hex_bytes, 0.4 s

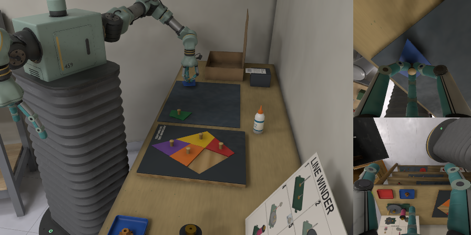R -429 425 704, 0 100 0, 64 0 77, 142, tips 0 -82 147, 71 41 147, -71 41 147. L 67 679 1686, 0 100 0, 96 0 -26, 7, tips 0 11 144, 10 -6 144, -10 -5 144. Base. Camera 722, 0 48 88, 100 1 0

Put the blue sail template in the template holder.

8047FC8008008008000008008008008008008008008008005618B4664803801751C7E800800800800800800800800800800800800
